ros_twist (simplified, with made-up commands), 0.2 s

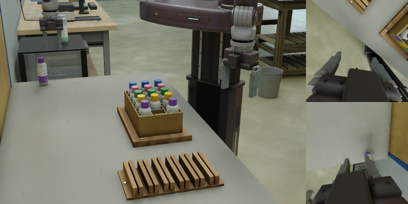R 282 -557 197, 1 0 -100, 80 -60 0, 47. L 264 319 196, 1 0 -100, -15 -99 0, 94. Base. Camera 1350 852 625, -72 -58 -37, -63 78 0

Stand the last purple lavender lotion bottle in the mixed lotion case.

right_twist: {linear: {x: -0.001, y: -0.241, z: -0.030}, angular: {x: 0.00, y: 0.00, z: 0.00}}
right_gripper: {position: 0.047}
left_twist: {linear: {x: 0.000, y: -0.002, z: 0.001}, angular: {x: 0.00, y: 0.00, z: 0.00}}
left_gripper: {position: 0.094}
cmd_vel: {linear: {x: 0.000, y: 0.000}, angular: {z: 0.00}}
